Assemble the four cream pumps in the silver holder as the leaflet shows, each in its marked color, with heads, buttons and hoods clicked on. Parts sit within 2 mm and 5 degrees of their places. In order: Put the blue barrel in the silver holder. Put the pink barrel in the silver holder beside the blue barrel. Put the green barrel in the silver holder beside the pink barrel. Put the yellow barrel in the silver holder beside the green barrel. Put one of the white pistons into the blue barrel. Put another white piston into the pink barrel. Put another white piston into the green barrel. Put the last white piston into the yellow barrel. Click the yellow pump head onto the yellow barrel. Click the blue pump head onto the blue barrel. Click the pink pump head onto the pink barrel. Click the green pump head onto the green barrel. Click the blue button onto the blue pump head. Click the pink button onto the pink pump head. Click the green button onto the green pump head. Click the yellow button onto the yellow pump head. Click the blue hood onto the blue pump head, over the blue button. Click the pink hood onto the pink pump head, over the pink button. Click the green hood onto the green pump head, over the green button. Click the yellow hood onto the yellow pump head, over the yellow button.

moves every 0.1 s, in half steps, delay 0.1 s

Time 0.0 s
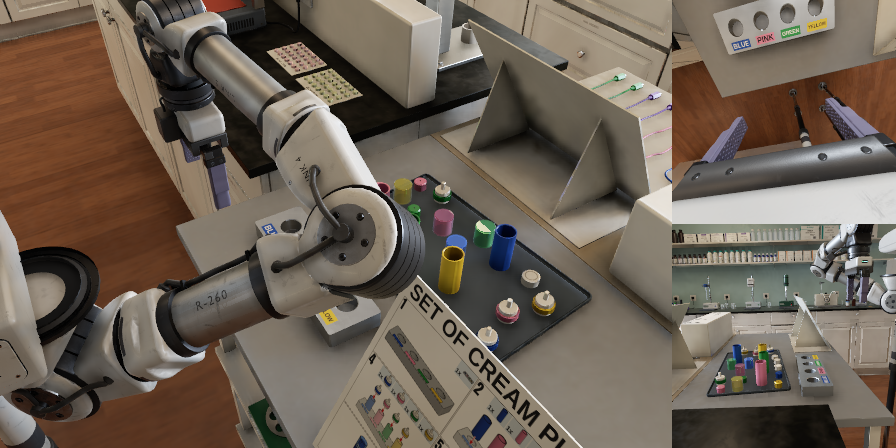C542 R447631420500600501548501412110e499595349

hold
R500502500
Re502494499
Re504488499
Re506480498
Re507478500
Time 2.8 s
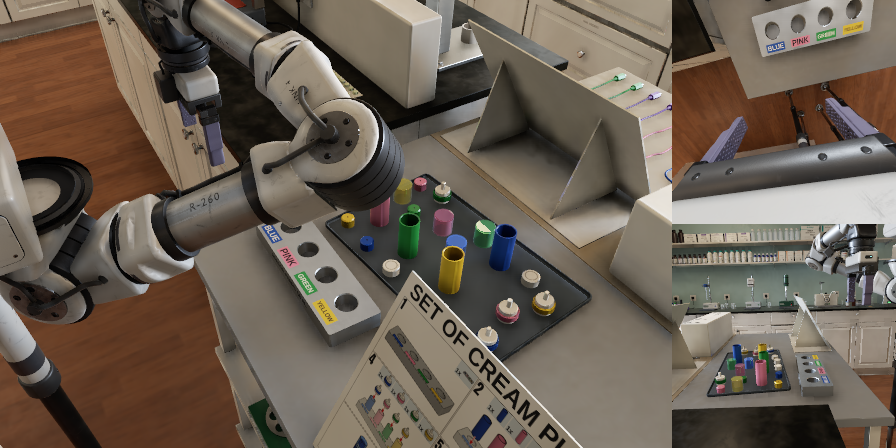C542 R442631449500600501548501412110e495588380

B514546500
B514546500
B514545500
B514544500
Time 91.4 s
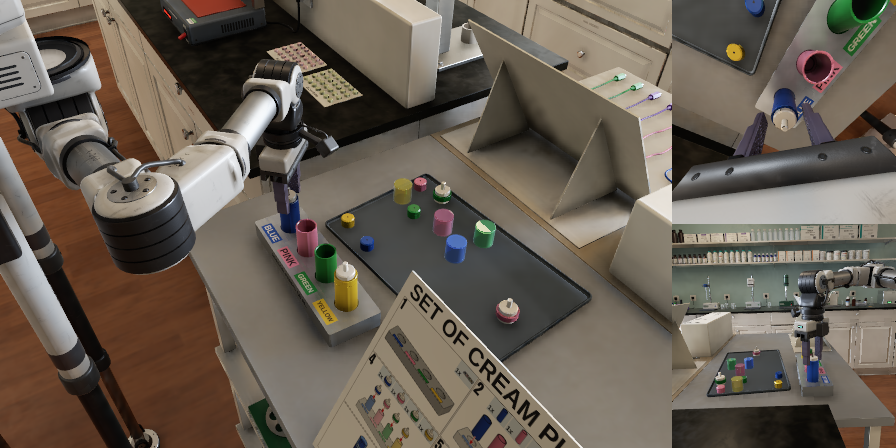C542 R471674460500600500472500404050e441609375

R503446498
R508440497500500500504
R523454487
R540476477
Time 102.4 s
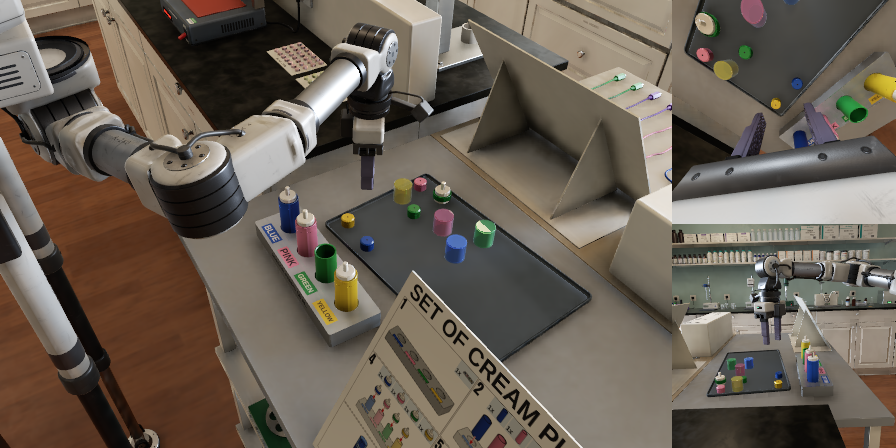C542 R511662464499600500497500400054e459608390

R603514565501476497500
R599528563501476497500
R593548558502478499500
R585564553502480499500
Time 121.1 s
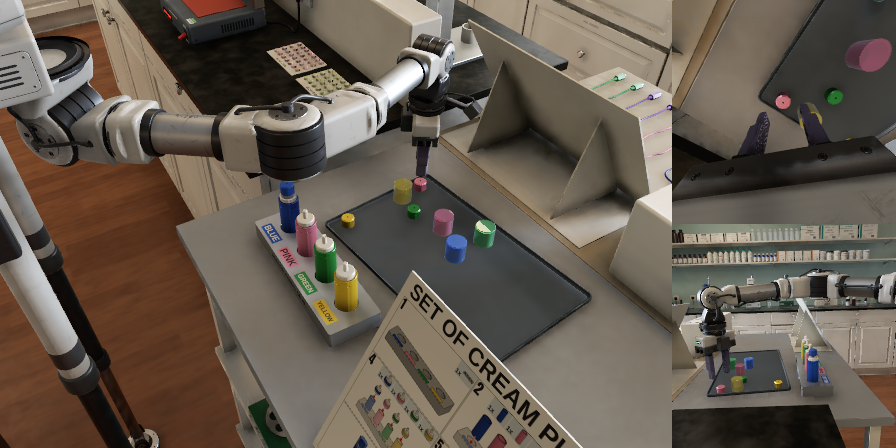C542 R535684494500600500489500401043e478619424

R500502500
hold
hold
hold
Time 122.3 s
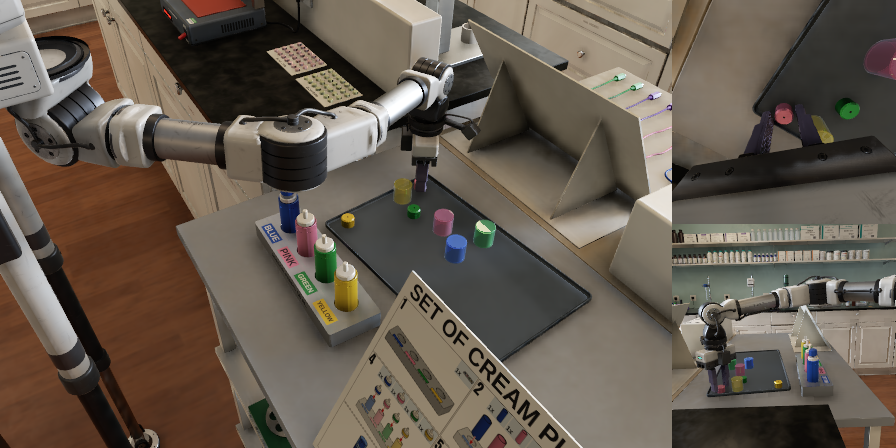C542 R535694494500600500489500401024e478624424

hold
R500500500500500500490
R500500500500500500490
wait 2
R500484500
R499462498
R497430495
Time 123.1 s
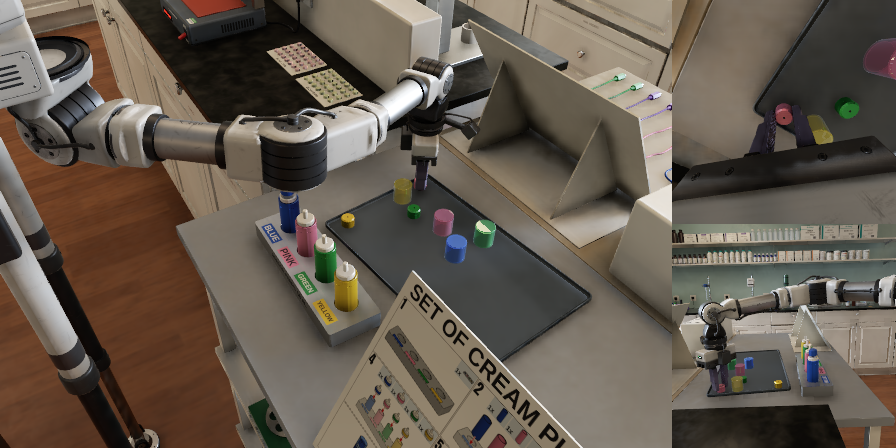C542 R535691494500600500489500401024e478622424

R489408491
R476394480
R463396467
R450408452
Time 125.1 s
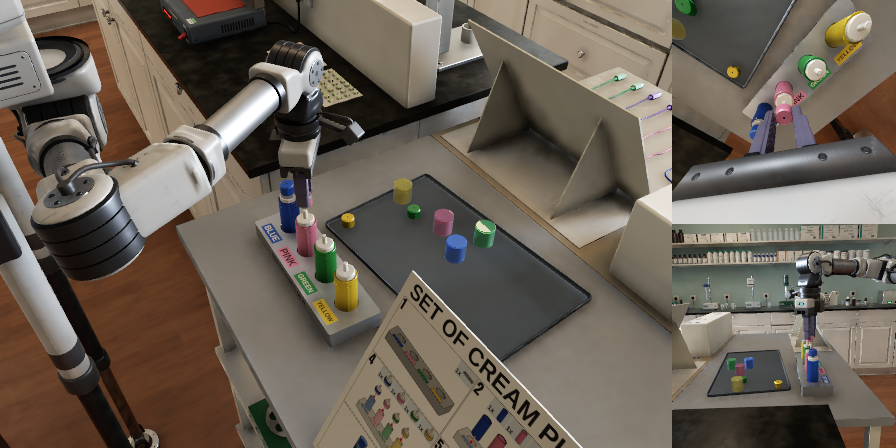C542 R479660444500600500489500401024e429605369

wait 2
R501512502
R499522503
R498526501
R500520500
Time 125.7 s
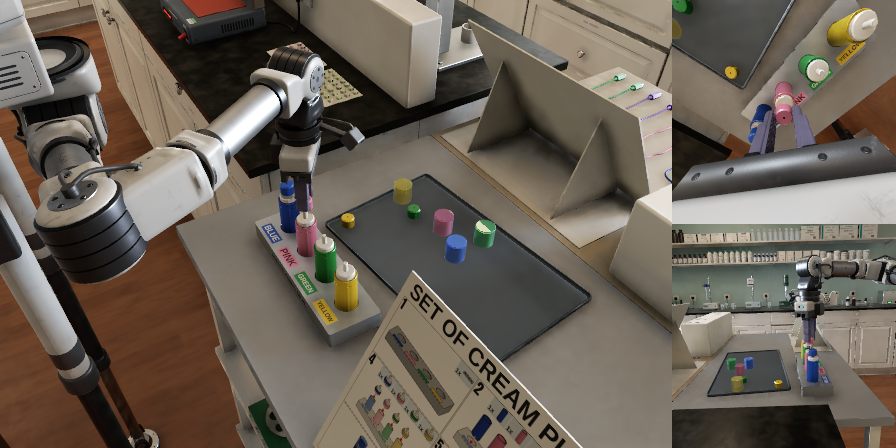C542 R479664444500600500489500401024e430607368

R500516500
R500514500
R500514500
R500514500
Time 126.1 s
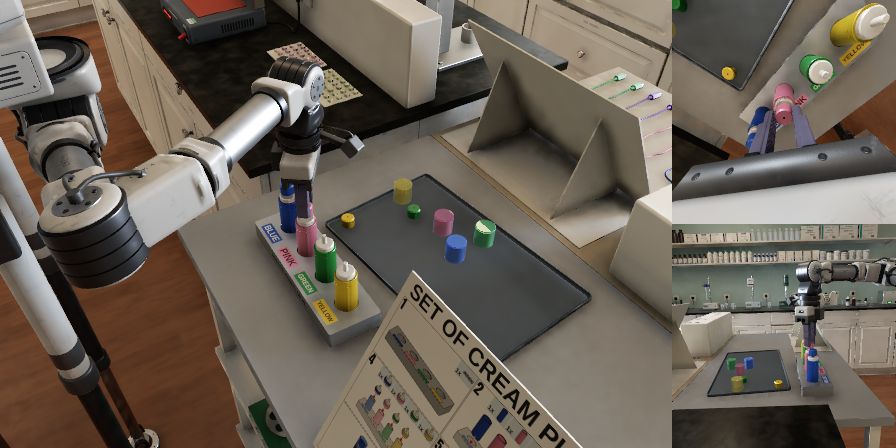C542 R480666444500600500489500401024e430608368

R500516500
R500516500
R500518500
R500516500
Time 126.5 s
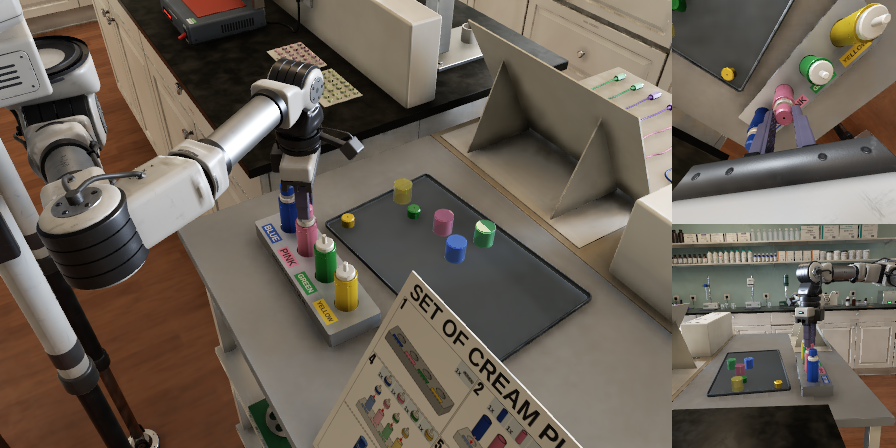C542 R480667444501600500489500401024e430608368

R500508500
R498500501
R498498501
hold
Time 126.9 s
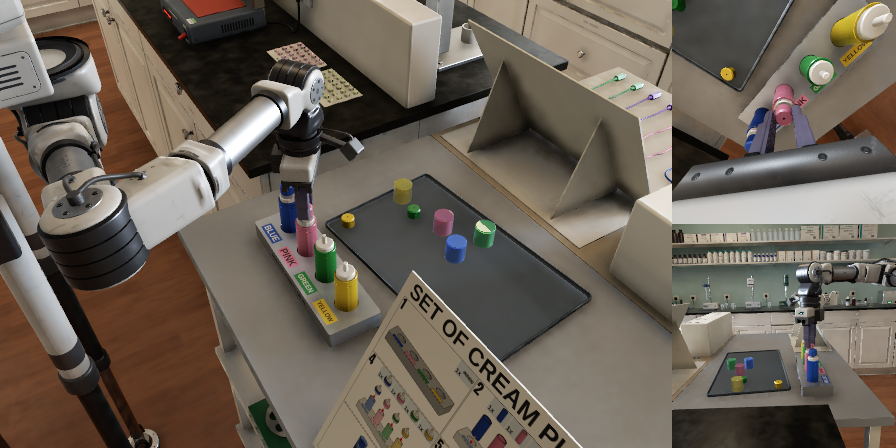C542 R479667444500600500489500401024e430608368

R500498500
hold
hold
hold
R500500500500500500514
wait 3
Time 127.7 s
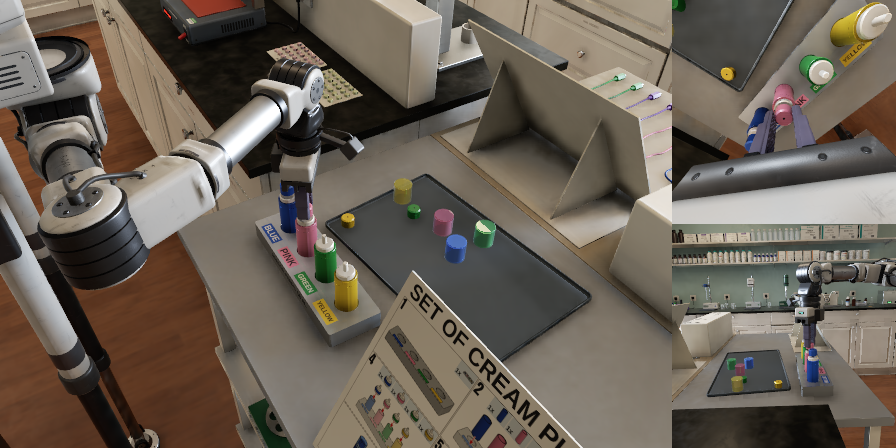C542 R479667444500600500489500401030e430608368

hold
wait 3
R500486500
R503472501
R512464507
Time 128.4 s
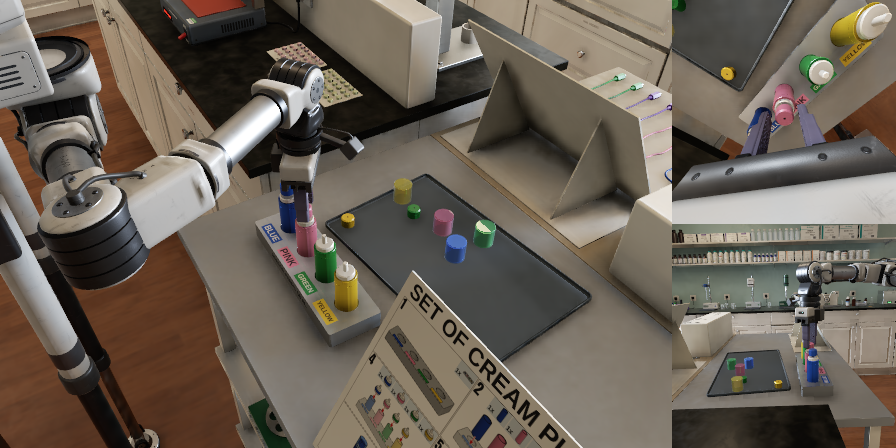C542 R479665444500600500489500401038e430607368

R522470514500502500505
R543482524500506500500
R561494536501510502500
R580500547500512500500
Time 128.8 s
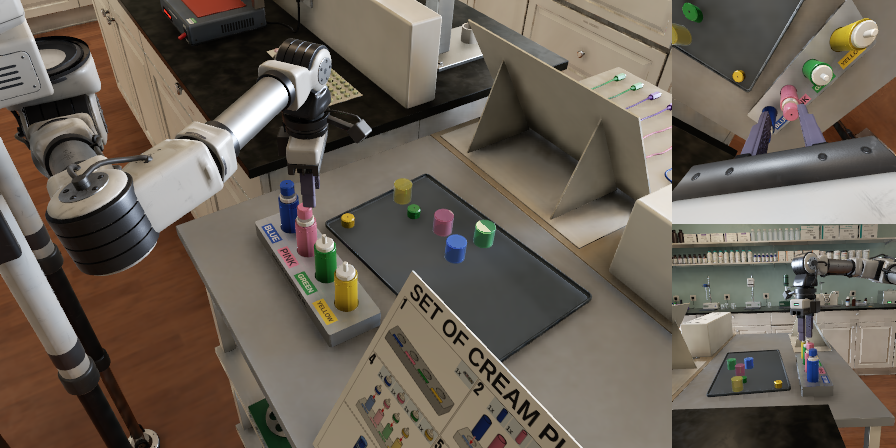C542 R485660448500600500487500401039e437604373

R589502553500514500500
R593506555500514500500
R593516555500514500500
R592532553499514498500
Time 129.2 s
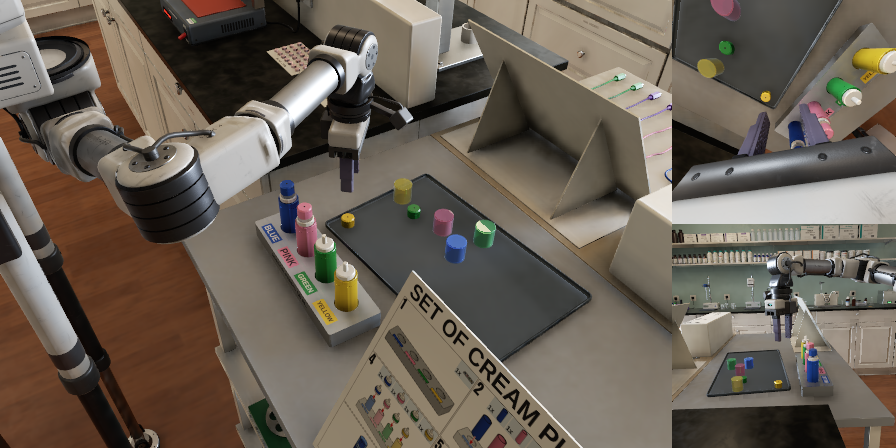C542 R503661458499600500477500403043e453605386

R587546550499514498500
R579562545501512497500
R573570542501510497500
R562574538501510497500
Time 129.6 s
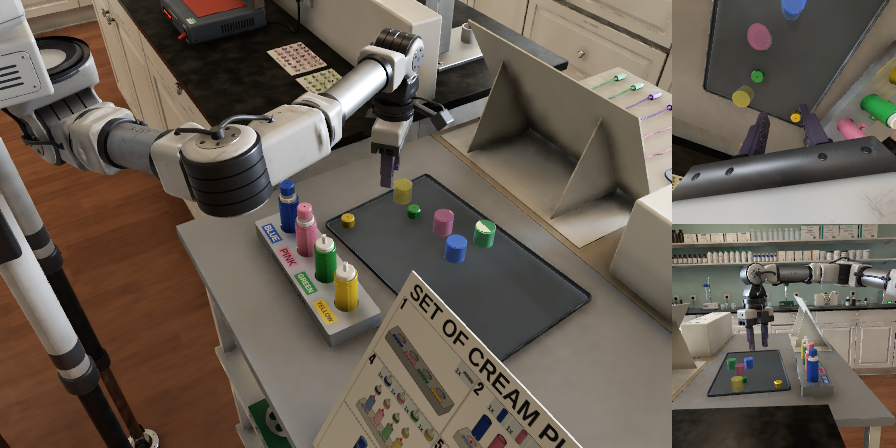C542 R520670468499600500469500405043e465611398

R552570530500508500500
R534554518
R518536509501502497500
hold
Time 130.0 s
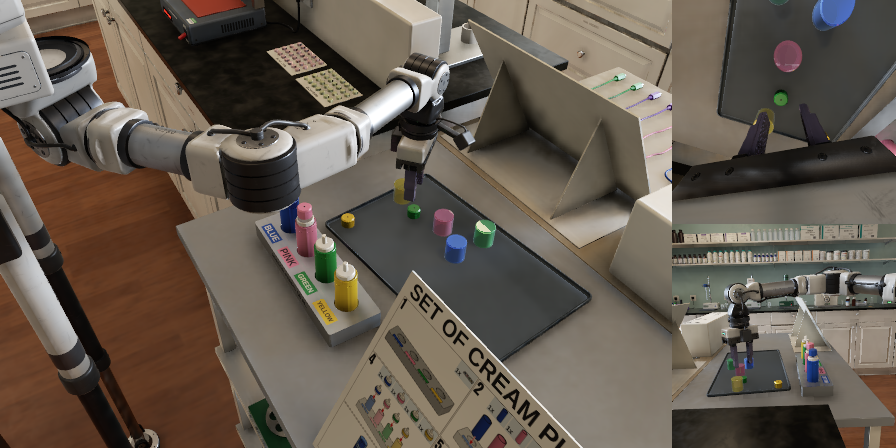C542 R529683473499600500464500407043e470617405

R500506500
R499500498500500500500
hold
hold
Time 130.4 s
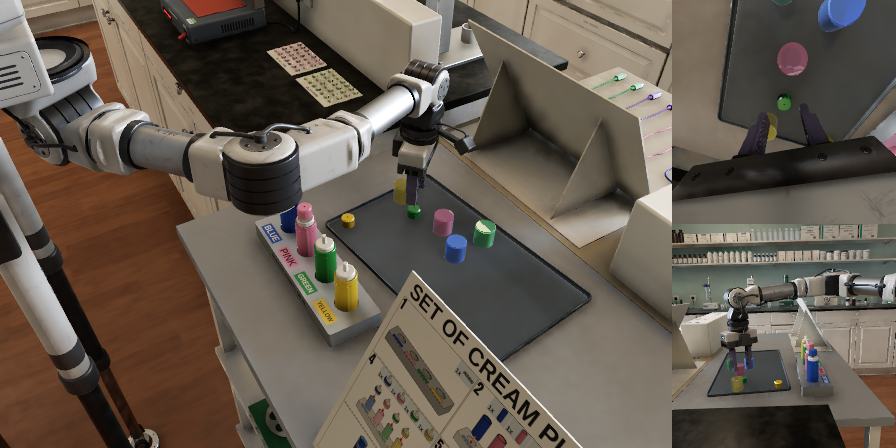C542 R529684473500600500464500407043e470617405

hold
R500524500
R502546499
R502552499
R500538500500500500471
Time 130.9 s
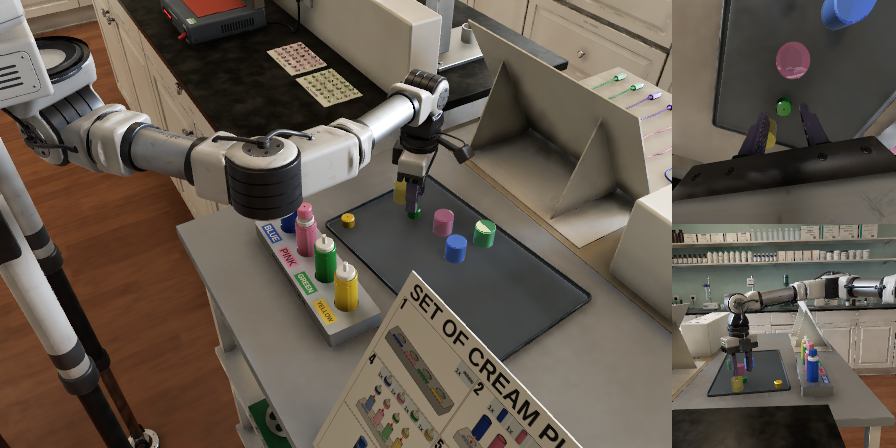C542 R530691473500600500464500407043e470620406

R500524500
R500514500
R500508500
hold
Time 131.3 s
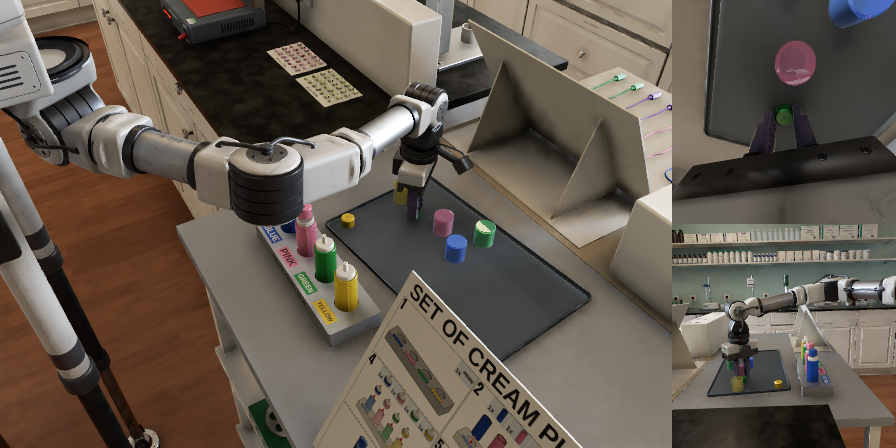C542 R530694473500600500464500407024e471622406

hold
R500504500500500500490
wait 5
R500488500
R499468498
R497432495
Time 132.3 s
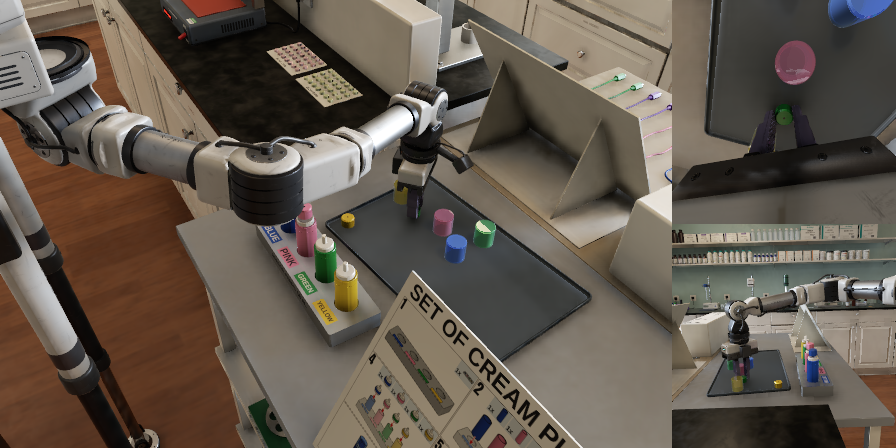C542 R530692473500600500464500407024e470621405

R490406490
R478394479
R466400465
R453410449
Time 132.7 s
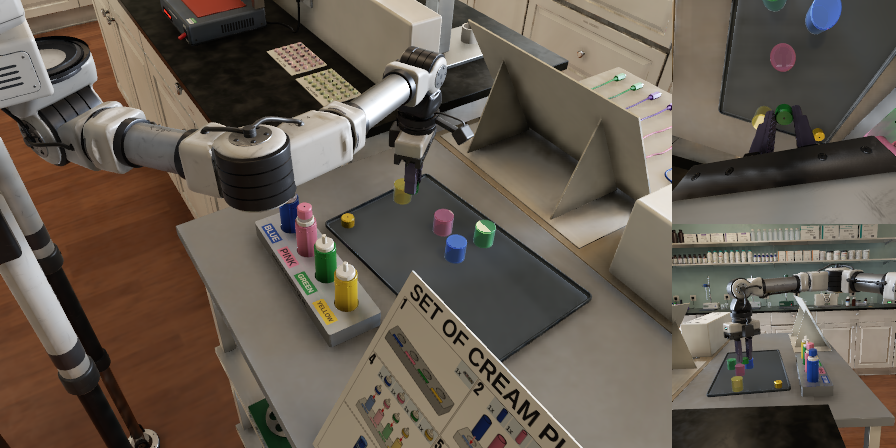C542 R526672469501600500464500407024e466610400

R444424439
R433448427
R426470420
R421488416
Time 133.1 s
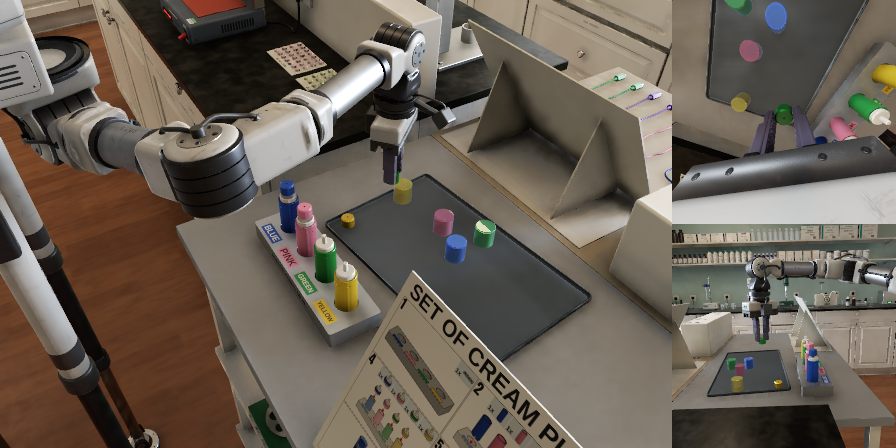C542 R513661455501600500464500407024e454604386

R419496417
R418502415
R421502416
R429502425
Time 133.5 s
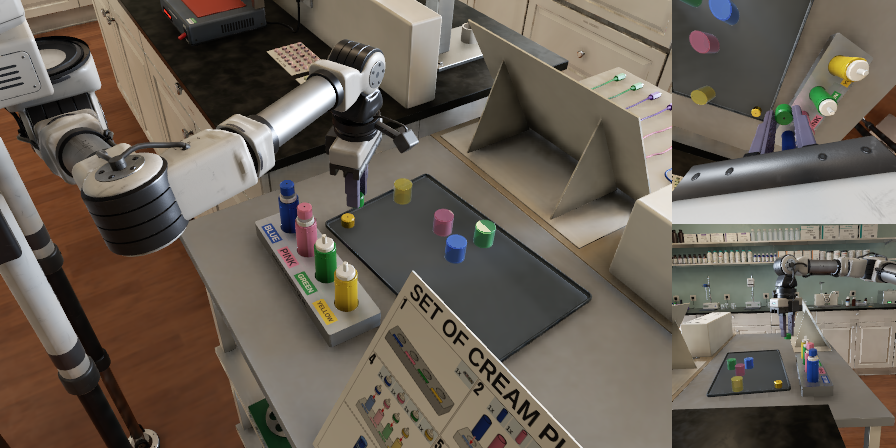C542 R495660437501600500464500407024e435604372

R441502439
R459504458
R475506474
R489506488
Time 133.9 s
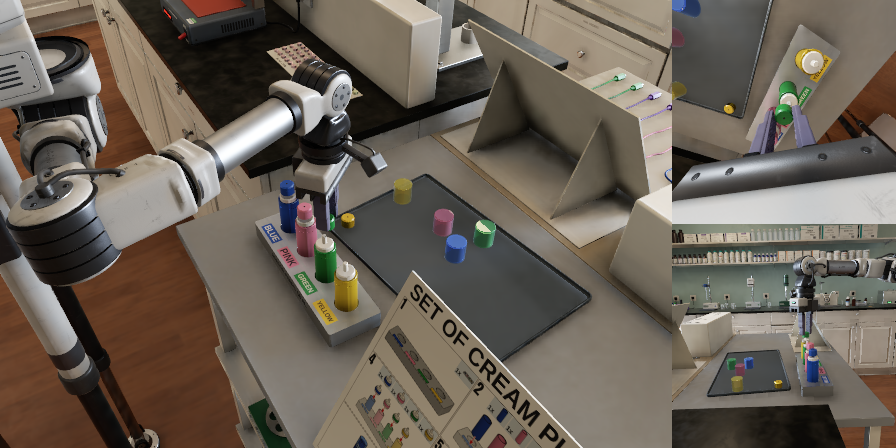C542 R488661429500600500464500407024e423605366

R497504495
hold
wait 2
R502506499
R504514499
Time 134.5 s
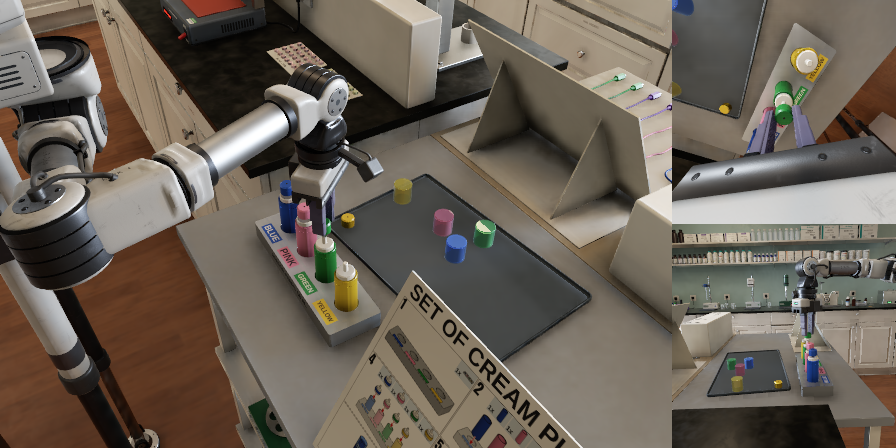C542 R487662428500600500464500407024e422605366

R504518499
R502518499
R500516500
R498516501
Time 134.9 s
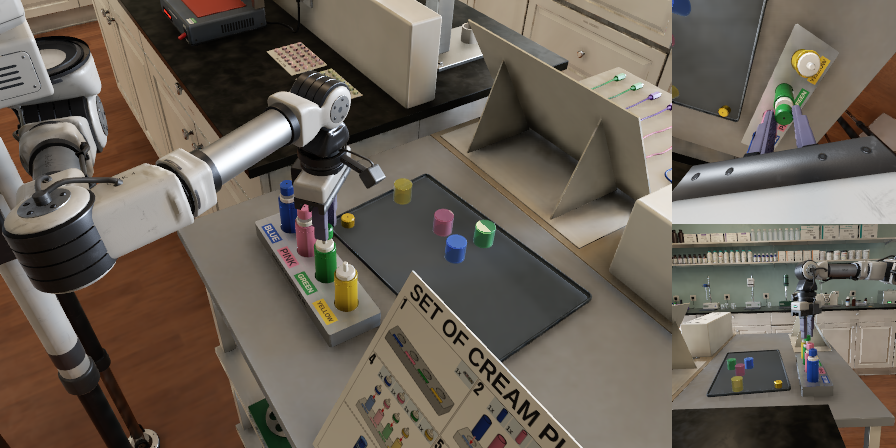C542 R488665428500600500464500407024e423607365

R500514500
R500512500
R500514500
R500516500
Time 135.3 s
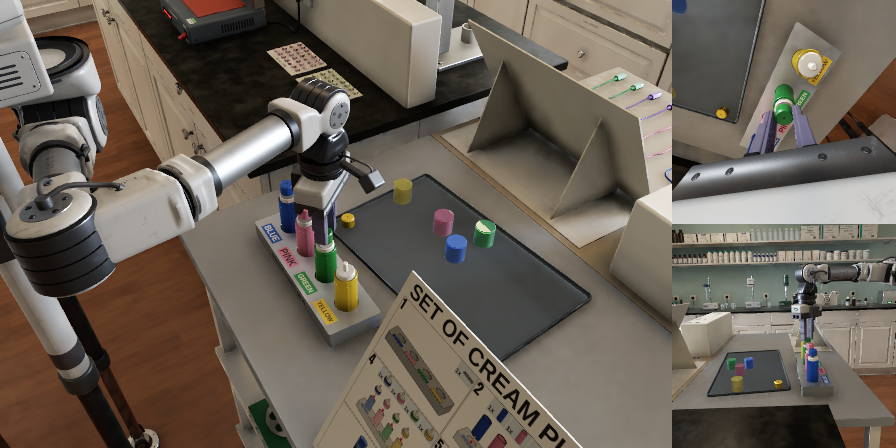C542 R488666428500600500464500407024e423607365

R500516500
hold
R500508500
R500502500
R500500500
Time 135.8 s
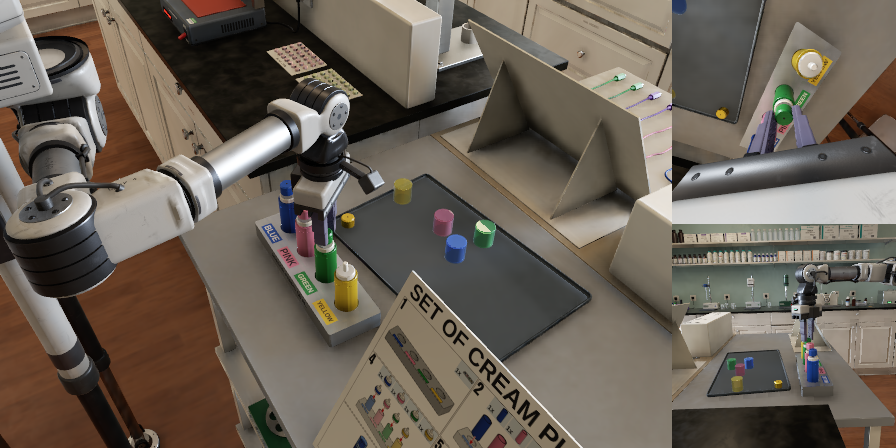C542 R488666428500600500464500407024e423608365

hold
hold
R500500500500500500514
hold
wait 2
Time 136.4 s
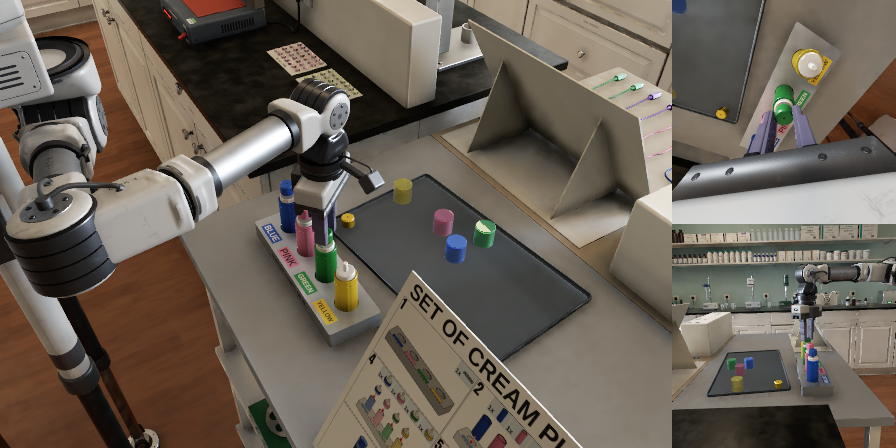C542 R488666428500600500464500407038e423607365

hold
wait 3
R500486500
R501472502
R503466512500502500500
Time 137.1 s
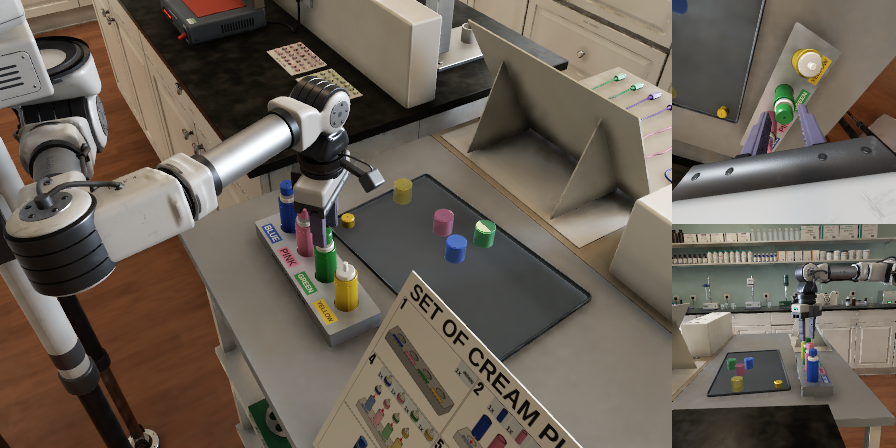C542 R488664428500600500464500407038e423606366

R506470527500504500505
R512482550500506500500
R519492570500508500500
R523502591500510500500
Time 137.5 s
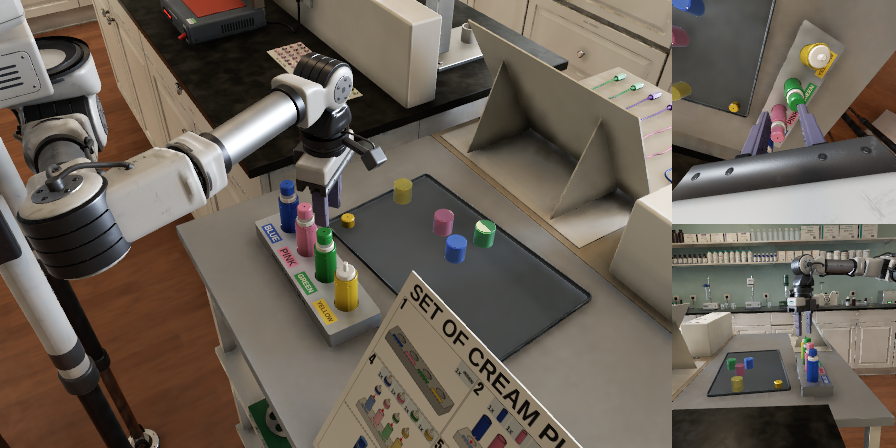C542 R490660437500600500460500408038e430603370

R526510601500514500500
R525524604500514500500
R525540597500512500500
R520562583500510500500
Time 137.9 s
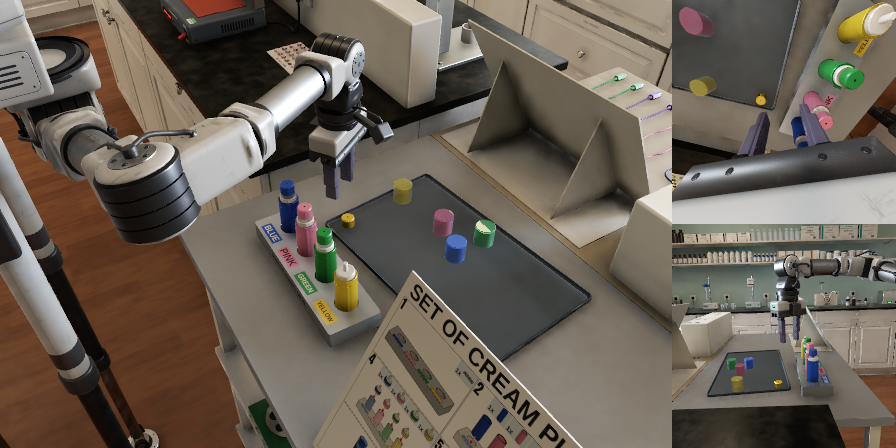C542 R495664457500600500452499412043e447602381

R516578566502508499500
R510582544502506499500
R506572523
R501552509
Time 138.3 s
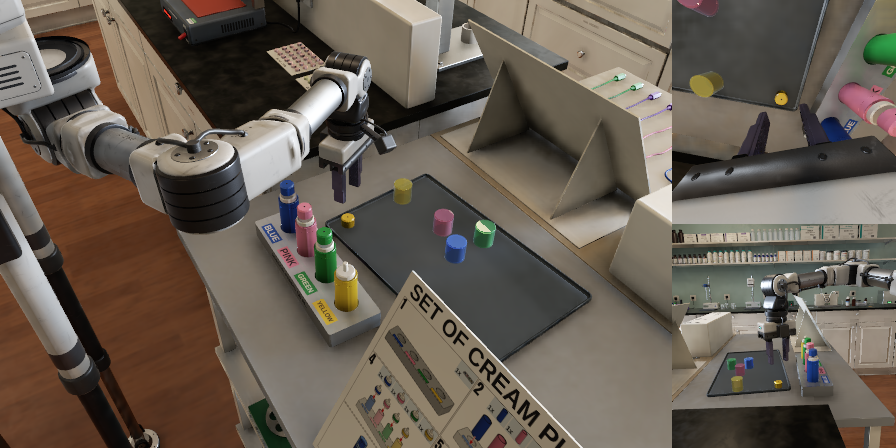C542 R498679467500600500448500414043e456609388

R499534503
hold
R500506500
hold
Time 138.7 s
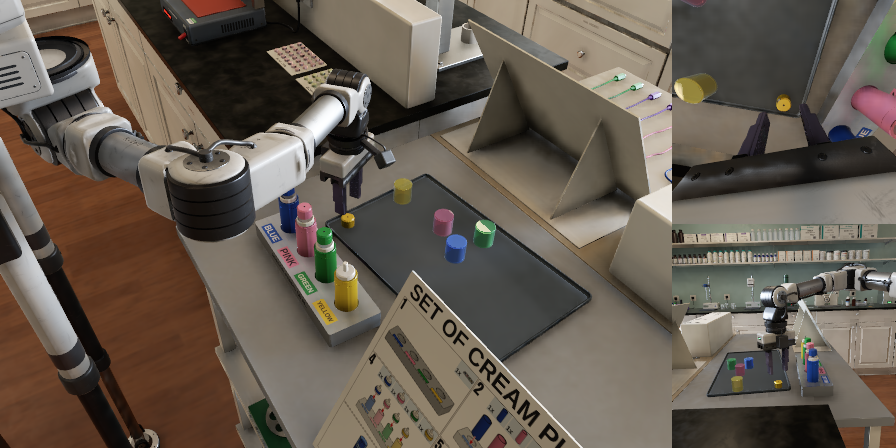C542 R498684468500600500448500414043e457611388

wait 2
R498522501
R498542501
R499548503
R501538502500500500471
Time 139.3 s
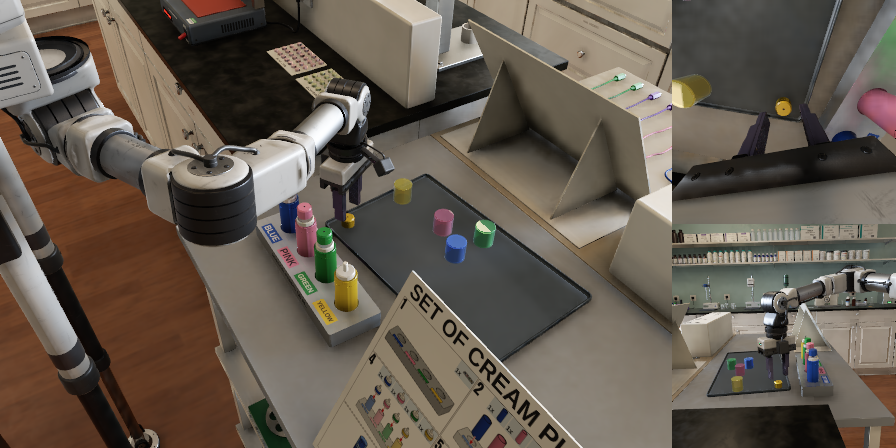C542 R498691468500600500448500414043e458614388

R500526500
R500516500
hold
hold
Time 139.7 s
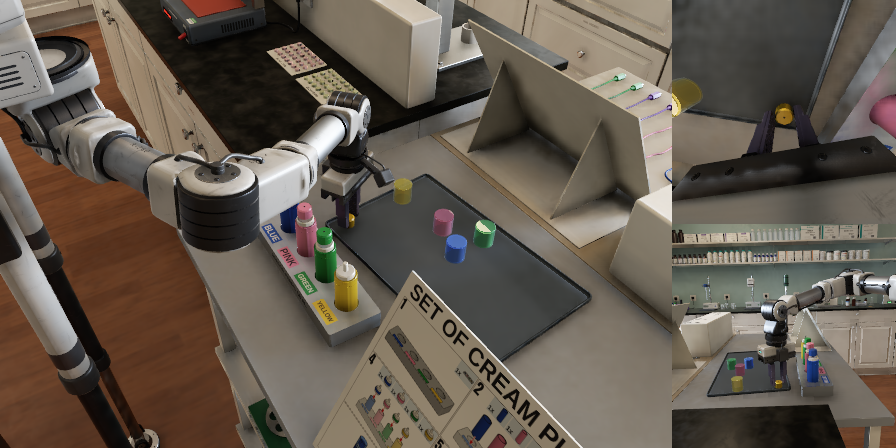C542 R498694468500600500448500414024e458616389

R498502501500500500490
R500502500500500500490
R500502500500500500490
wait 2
R500484493
R499464484
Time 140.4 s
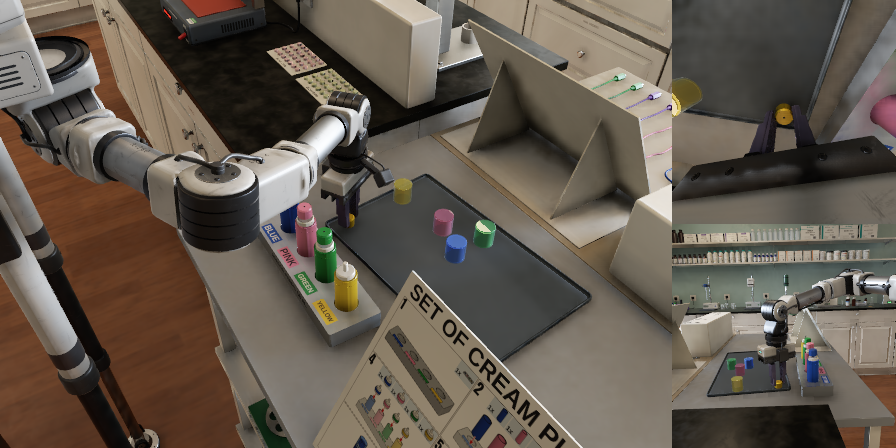C542 R498692467500600500448500414023e458616388

R500434464
R499414445
R498406429
R496410423
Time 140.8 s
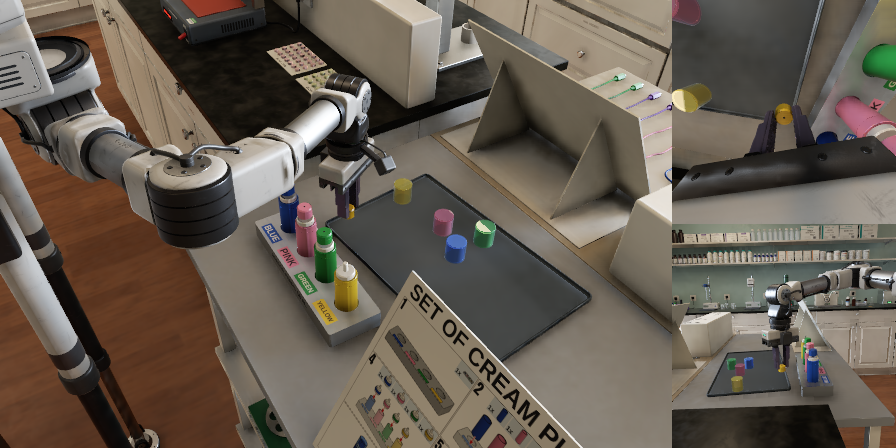C542 R497678458501600500448501414023e450607382

R497416417
R496420413
R496430406
R498444397
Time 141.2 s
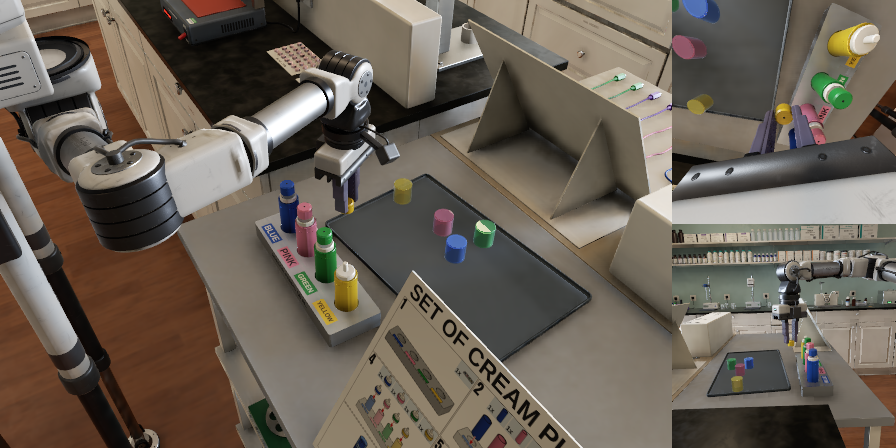C542 R497661441501600500449500414023e436600373

R498468390
R498488390
R496502406
R497506425
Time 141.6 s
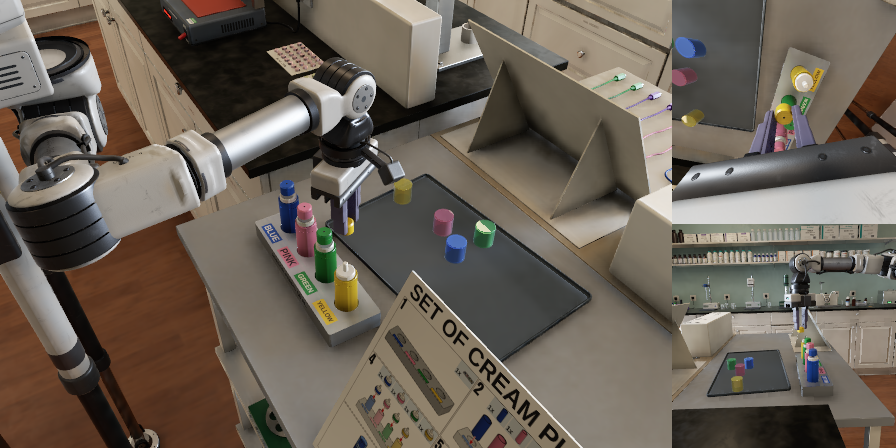C542 R496657419500600500448500414023e422601367

R497514453
R499518474
R499514491
R501506497
